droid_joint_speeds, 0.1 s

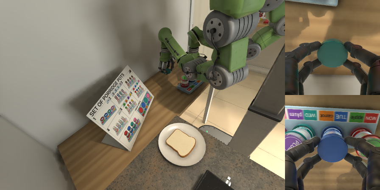R joints -30 -44 72 88 113 156 53, 330 -57 105, 0 0 -100, 0 100 0, 42, tips 20 -29 146, 18 30 147, -18 30 147, -18 -30 146. L joints -21 -13 70 58 116 153 47, 469 50 124, 0 0 -100, -1 100 0, 39, tips 19 27 146, 18 -28 146, -18 -28 146, -18 27 146. Torso joints 771. Base. Camera -73 696 673, 61 -43 -67, -69 -71 -17

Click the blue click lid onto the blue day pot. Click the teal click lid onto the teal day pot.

[0.01, 0.02, -0.01, -0.02, 0.00, 0.00, 0.00, 0.78, 0.000, 0.000, 0.000, 0.000, 0.000, 0.000, 0.000, 0.000, 0.000, 0.000, 0.000, 0.000, 0.00, 0.02, -0.02, -0.01, 0.01, -0.01, 0.00, 0.80, 0.000, 0.000, 0.000, 0.000, 0.000, 0.000, 0.000, 0.000, 0.000, 0.000, 0.000, 0.000, 0.001, 0.000, 0.000, 0.00]
